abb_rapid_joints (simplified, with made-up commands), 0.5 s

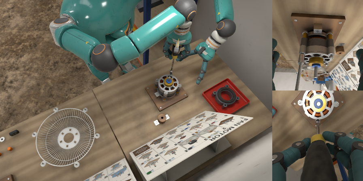R joints 132 34 -68 81 107 -103 -136, 472 48 246, 0 1 -100, -81 -59 -1, 15, tips 0 -17 145, 12 15 146, -12 16 146. L joints 119 70 -90 92 -45 65 23, 527 108 134, -13 -56 -82, 97 -24 1, 126, tips 0 75 146, 12 -74 147, -12 -74 147. Torso joints 387. Base. Camera 762 -419 930, -36 30 -88, 68 73 -3
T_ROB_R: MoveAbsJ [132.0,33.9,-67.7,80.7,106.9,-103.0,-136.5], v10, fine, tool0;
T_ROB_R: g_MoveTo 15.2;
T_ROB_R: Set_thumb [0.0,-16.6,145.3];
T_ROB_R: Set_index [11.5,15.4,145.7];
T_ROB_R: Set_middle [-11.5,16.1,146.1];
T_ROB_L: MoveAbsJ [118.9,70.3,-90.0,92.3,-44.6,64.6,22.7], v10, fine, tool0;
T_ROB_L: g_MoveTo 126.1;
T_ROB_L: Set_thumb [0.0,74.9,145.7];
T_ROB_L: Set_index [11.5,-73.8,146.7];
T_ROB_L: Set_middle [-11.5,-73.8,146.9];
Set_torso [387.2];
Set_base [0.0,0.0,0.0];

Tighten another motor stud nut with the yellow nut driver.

T_ROB_R: MoveAbsJ [134.8,34.8,-72.1,80.3,109.7,-100.2,-100.8], v40, fine, tool0;
T_ROB_R: g_MoveTo 0.5;
T_ROB_R: Set_thumb [0.0,3.3,136.4];
T_ROB_R: Set_index [11.5,-0.7,138.7];
T_ROB_R: Set_middle [-11.5,2.0,140.2];
T_ROB_L: Set_thumb [0.0,75.6,145.8];
T_ROB_L: Set_index [11.5,-72.8,146.4];
T_ROB_L: Set_middle [-11.5,-72.9,146.5];
Set_base [0.0,-0.1,0.0];
